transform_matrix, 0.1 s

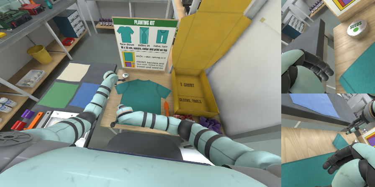R 305 159 875, 0 0 -100, 86 51 0, 34, tips 13 17 104, 18 62 105, 3 63 105. L 557 280 854, -1 0 -100, -87 -48 1, 34, tips 12 -16 104, 18 -62 105, 4 -63 105. Base. Head 7 55. Camera 75 10 1489, 54 7 -84, 12 -99 0
right matrix: -0.507 0.862 0.001 0.305 0.862 0.507 0.000 0.159 0.000 0.000 -1.000 0.875; gripper: 0.034; thumb: 0.013 0.017 0.104; index: 0.018 0.062 0.105; middle: 0.003 0.063 0.105
left matrix: 0.485 -0.875 -0.006 0.557 -0.875 -0.485 -0.002 0.280 -0.001 0.006 -1.000 0.854; gripper: 0.034; thumb: 0.012 -0.016 0.104; index: 0.018 -0.062 0.105; middle: 0.004 -0.063 0.105
base: 0.000 0.000 0.000
head: 0.116 0.968

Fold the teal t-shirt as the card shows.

right matrix: -0.522 0.853 0.000 0.295 0.853 0.522 -0.001 0.178 -0.001 -0.001 -1.000 0.850; thumb: 0.013 0.016 0.104; index: 0.018 0.063 0.105; middle: 0.004 0.063 0.105
left matrix: 0.515 -0.857 0.002 0.564 -0.857 -0.515 -0.002 0.281 0.002 -0.001 -1.000 0.838; middle: 0.003 -0.062 0.105
